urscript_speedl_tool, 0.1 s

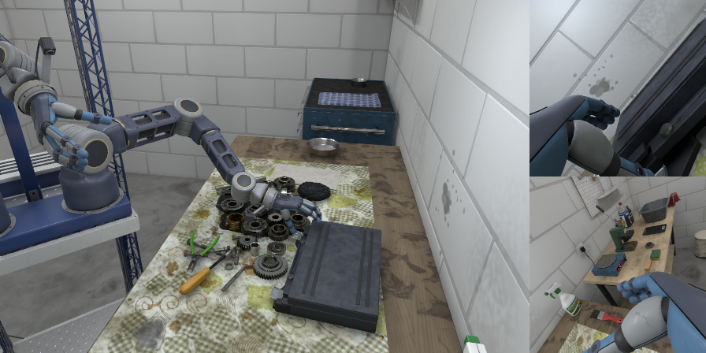R -282 235 598, 92 40 2, -9 25 -96, 81, tips 13 -10 103, 18 89 104, 3 90 105, -11 90 102. L 120 650 951, 57 80 -17, -77 59 23, 76, tips 13 5 104, 18 -84 105, 3 -83 105, -10 -84 102. Camera 717, 0 46 89, 100 0 0

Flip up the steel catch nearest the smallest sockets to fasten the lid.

speedl(in_tool([0.000, 0.000, 0.000, 0.00, 0.00, 0.00]), a=5) # right
rq_move(0) # right
set_thumb([0.000, 0.000, 0.000]) # right
set_index([0.000, 0.000, 0.000]) # right
set_middle([0.000, 0.000, 0.000]) # right
set_ring([0.000, 0.000, 0.000]) # right
speedl(in_tool([0.011, 0.035, 0.007, -0.03, 0.02, -0.02]), a=5) # left
rq_move(1) # left
set_thumb([0.000, 0.000, 0.000]) # left
set_index([0.000, 0.000, 0.000]) # left
set_middle([0.000, -0.009, 0.000]) # left
set_ring([0.000, 0.000, 0.000]) # left
